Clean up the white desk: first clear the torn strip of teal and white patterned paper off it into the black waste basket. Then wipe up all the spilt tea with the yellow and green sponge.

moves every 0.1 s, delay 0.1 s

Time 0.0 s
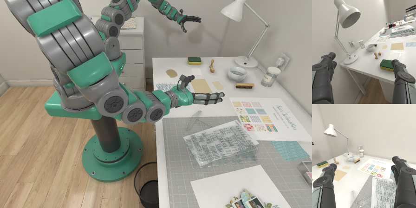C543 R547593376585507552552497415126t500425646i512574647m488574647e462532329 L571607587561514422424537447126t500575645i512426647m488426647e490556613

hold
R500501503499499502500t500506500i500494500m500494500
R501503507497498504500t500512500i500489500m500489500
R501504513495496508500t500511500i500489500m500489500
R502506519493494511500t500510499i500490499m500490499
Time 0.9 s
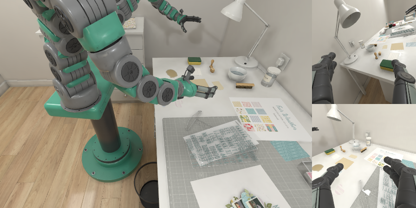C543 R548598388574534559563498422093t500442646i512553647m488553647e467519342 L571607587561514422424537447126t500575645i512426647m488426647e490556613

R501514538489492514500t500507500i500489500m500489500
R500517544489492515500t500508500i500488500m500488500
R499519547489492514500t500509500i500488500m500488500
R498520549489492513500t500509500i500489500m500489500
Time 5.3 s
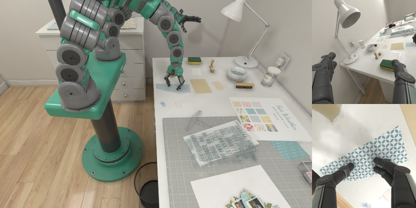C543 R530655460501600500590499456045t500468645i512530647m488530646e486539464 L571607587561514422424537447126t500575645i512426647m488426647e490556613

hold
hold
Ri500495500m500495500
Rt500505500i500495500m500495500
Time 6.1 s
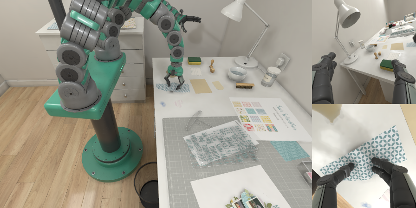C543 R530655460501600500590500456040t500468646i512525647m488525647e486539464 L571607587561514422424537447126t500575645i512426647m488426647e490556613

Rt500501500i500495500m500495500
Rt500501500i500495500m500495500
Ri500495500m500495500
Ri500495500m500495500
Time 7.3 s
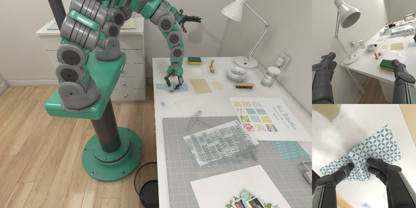C543 R530655460501600500590499456031t500468646i512514647m488516647e486539464 L571607587561514422424537447126t500575645i512426647m488426647e490556613

Ri500495500m500495500
Ri500495500m500495500
Ri500495500m500495500
Ri500495500m500495500
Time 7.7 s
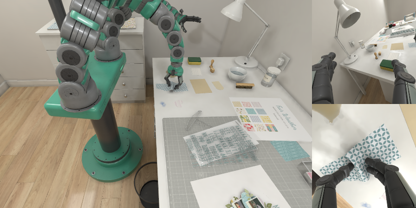C543 R530655460501600500590499456026t500468646i512510646m488513647e486539464 L571607587561514422424537447126t500575645i512426647m488426647e490556613

Ri500495500m500495500
Ri500495500m500495500
Ri500495500m500495500
Rt500501500i500495500m500495500
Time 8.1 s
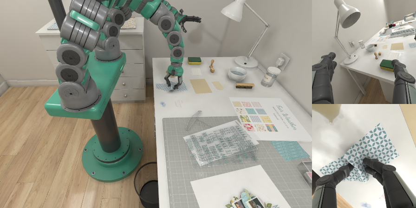C543 R530655460501600500590499456022t500468646i512505646m488509647e486539464 L571607587561514422424537447126t500575645i512426647m488426647e490556613

Ri500496500m500495500
Rm500495500
Ri500501500m500499500
Rt500513497i500492496m500491496
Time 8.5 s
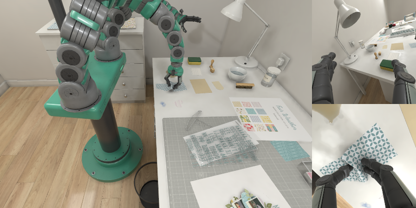C543 R530655460501600500590499456019t500467645i512501646m488506647e486539464 L571607587561514422424537447126t500575645i512426647m488426647e490556613

Rt500526492i500483491m500483491
Rt500535486i500477486m500476486
Rt500529488i500481489m500479488
Rt500524489i500485490m500481489
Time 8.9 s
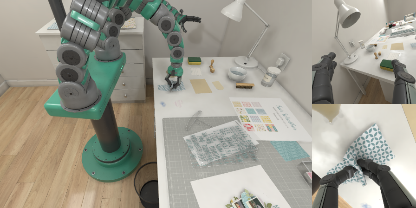C543 R530656460500600500590500456000t500481642i512492642m488498642e487540464 L571607587561514422424537447126t500575645i512426647m488426647e490556613

Rm500482490
hold
Rt500523489
Rm500483490
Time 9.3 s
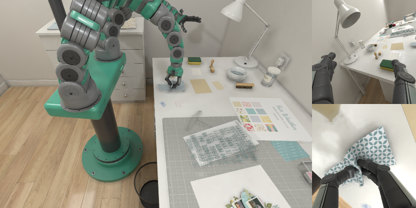C543 R530656460500600500590500456000t500482642i512492642m488495642e486540464 L571607587561514422424537447126t500575645i512426647m488426647e490556613

R500501500
R500495500501500499500
R500486500502500499500
R500473499504500498500t500524489
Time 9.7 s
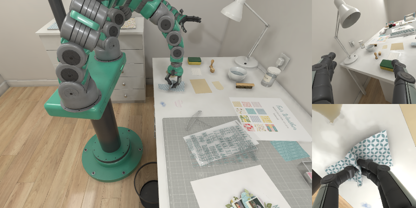C543 R530654460501600501590500456000t500482642i512492642m488494642e486539463 L571607587561514422424537447126t500575645i512426647m488426647e490556613

R500463499505500498500
R500460500505500498500
R500463501505500498500i500484490m500483490
R500470500504500498500m500483489
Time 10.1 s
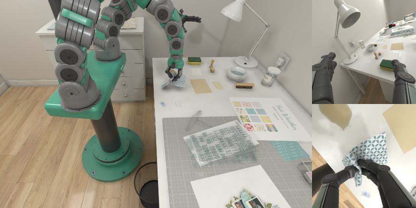C543 R530639460504600508590500456000t500483642i512493642m488494643e482528459 L571607587561514422424537447126t500575645i512426647m488426647e490556613

R499481499503500499500
R500491499t500524488m500482489
R500497500
hold
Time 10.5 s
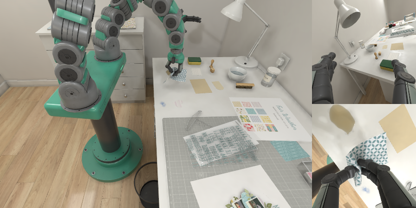C543 R530632460506599512590500456000t500482643i512492643m488494643e479521456 L571607587561514422424537447126t500575645i512426647m488426647e490556613

Ri500484489
R499499501
R492493503503500500500e492494498
R483485505507499501500e487485492
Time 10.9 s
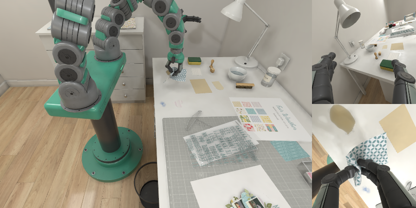C543 R530632460506599512590500456000t500482643i512492643m488494643e479521456 L571607587561514422424537447126t500575645i512426647m488426647e490556613

R471478508510497501500
R462476511512495502500
R455479512511494503500
R450483511510494504500
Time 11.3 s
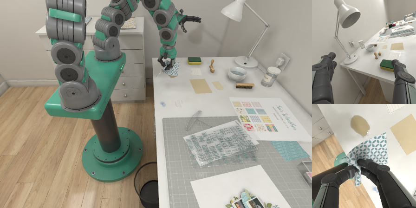C543 R516623464503596527591508460000t500482643i512492643m488494643e471512451 L571607587561514422424537447126t500575645i512426647m488426647e490556613

R447494509507493506500
R447505507503491508500e483498498
R451518504499491509500e491508509
R456530502497492509500e501516514
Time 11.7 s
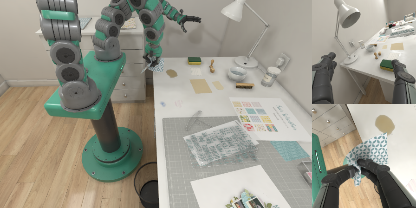C543 R494622467493594534594518471000t500482643i512492643m488494643e462506445 L571607587561514422424537447126t500575645i512426647m488426647e490556613

R464540500495493508500
R469545498494494507500
R476550497494495506500
R482552498494496505500
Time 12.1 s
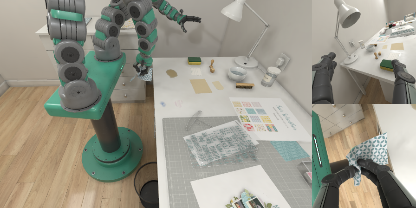C543 R479639467480594527594526478000t500482643i512492643m488494643e465514451 L571607587561514422424537447126t500575645i512426647m488426647e490556613

R485553498494497504500e532540517
R487553497495498502500e532542514
R489553496495498501500e536544506
R489551496496499500500e538544499
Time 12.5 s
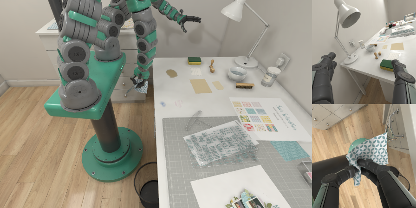C543 R473662466474595518593530480000t500483643i512492643m488494643e479531457 L571607587562514422424537447126t500575645i512426647m488426647e490556613

R491541496497499499500e530538495
R492532495497500499500e527531488
R494527496e528529479
R494526496498500498500e530532468
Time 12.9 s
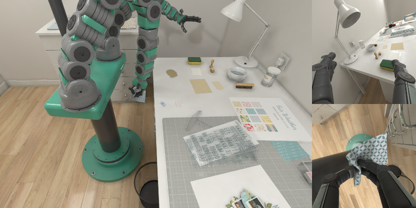C543 R469679464474595514594529480000t500483643i512492643m488494643e493548456 L571607587561514422424537447126t500575645i512426647m488426647e490556613

R495523496e528533460
R495521496e522534460
R496519496499501499500e515532467
R496519496499501498500e509530475
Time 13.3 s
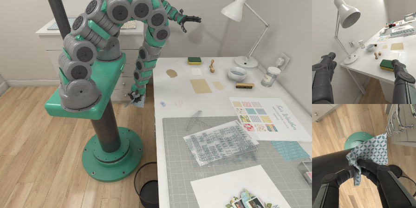C543 R467689462475596512594528479000t500483643i512492643m488494643e505562441 L571607587561514422424537447126t500575645i512426647m488426647e490556613

R495521495499501498500
R493532491499501498500e506545474
R491543487499502497500e503560466
R492550481500503496500e498570453
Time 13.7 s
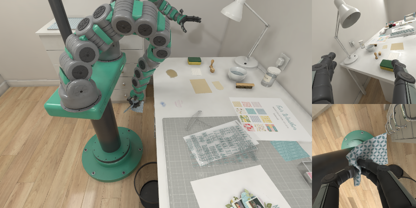C543 R465700459477597511594525477000t500483643i512492643m488494643e508577431 L571607587561514422424537447126t500575645i512426647m488426647e490556613

R493549477501504495500e494567452
R494548472502505495500e493561453
R496545470503506495500e492555453
R500541464505507494500e491551444
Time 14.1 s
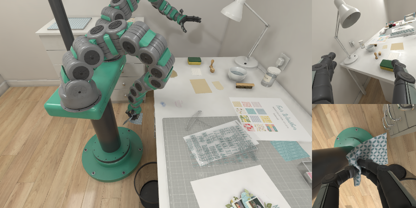C543 R462724447485598516594519470000t500482643i512492643m488494643e506611406 L571607587561514422424537447126t500575645i512426647m488426647e490556613

R503536460506507494500e485546431
R505529460506507494500e481538427
R507523461505507494500e478530430
R509518462505507493500
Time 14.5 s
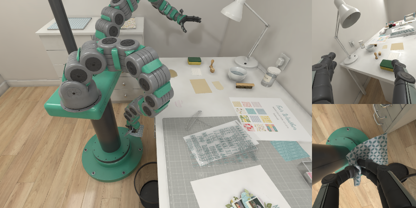C543 R464737431496597525591514462000t500482643i512492643m488494643e498627377 L571607587561514422424537447126t500575645i512426647m488426647e490556613

R510516460505506493500e465520430
R513515458504506493500e462514435
R515515454503507493500e462509441
R519514451501508492500e471506449
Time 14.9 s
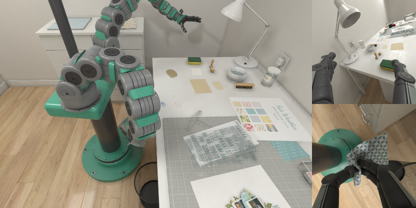C543 R469742416507595531589508455000t500482643i512492643m488494643e487633355 L571607587561514422424537447126t500575645i512426647m488426647e490556613

R522512451501508492500e474502456
R523511452501508492500e479499463
R524512451501509493500e488498470
R526512452501510494500e497498477
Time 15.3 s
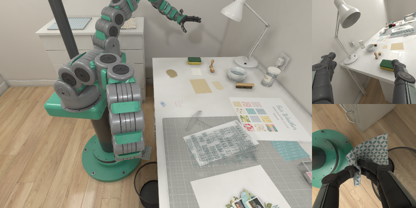C543 R478748395521593531583500445000t500483643i512492643m488494643e475634336 L571607587561514422424537447126t500575645i512426647m488426647e490556613

R527512453501510495500
R527512454501510496500
R527513456501510496500
R527513458501509496500
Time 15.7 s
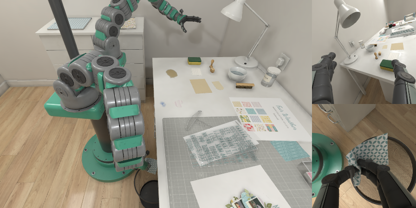C543 R489753375532590530575496434000t500483643i512492643m488494643e477634327 L571607587561514422424537447126t500575645i512426647m488426647e490556613

R522510468501508497500
R516506477501506498500
R507503489
R502501496
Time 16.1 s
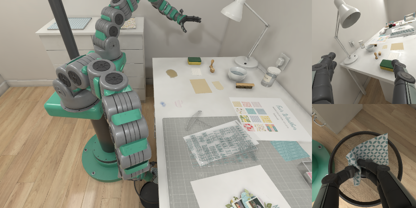C543 R498756363537588529568495427000t500483643i512492643m488494643e482636321 L571607587561514422424537447126t500575645i512426647m488426647e490556613

R500501499499501499500
hold
hold
hold
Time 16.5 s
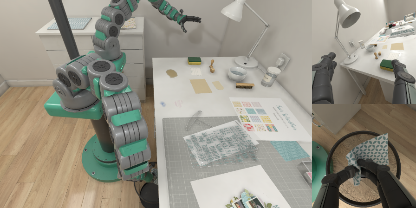C543 R498756362539588528567494426000t500483643i512492643m488494643e481636321 L571607587561514422424537447126t500575645i512426647m488426647e490556613

Rt500518492i500494495m500493494
Rt500503499i500516502m500515501
Rt500490503i500530504m500526503
Rt500486503i500529504m500533503
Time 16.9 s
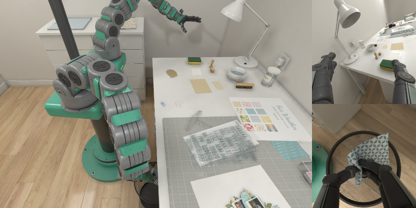C543 R498756362539588527567494426000t500485642i512499643m488500643e481636321 L571607587561514422424537447126t500575645i512426647m488426647e490556613

Rt500486503i500527502m500527502
Rt500494501i500514501m500514501
Ri500507500
Ri500501500
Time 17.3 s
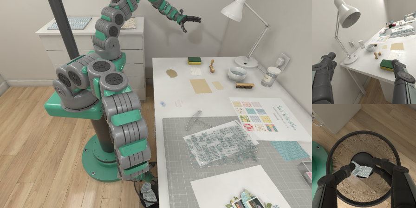C543 R498756362539588527567494426040t500471645i512528646m488528646e481637321 L571607587561514422424537447126t500575645i512426647m488426647e490556613

Rm500499500
Rm500499500
hold
hold
